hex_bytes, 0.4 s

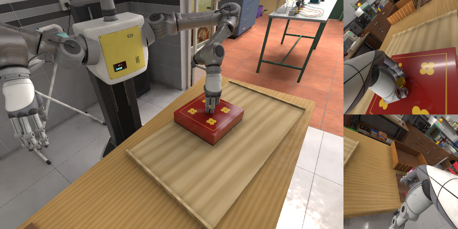R -387 368 409, 0 100 0, 36 0 -93, 104, tips 9 -10 133, 25 112 135, 6 113 135, -11 113 131. L 140 525 687, 3 100 -3, 8 3 100, 20, tips 16 -32 134, 26 -69 136, 7 -68 136, -11 -47 60. Camera 609, -3 63 78, 100 5 0

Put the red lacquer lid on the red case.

8008008008008008000008008008008008008008008008008008008007FB7F871D8008008009307ED8897FE8007777FC8007797FC801821867
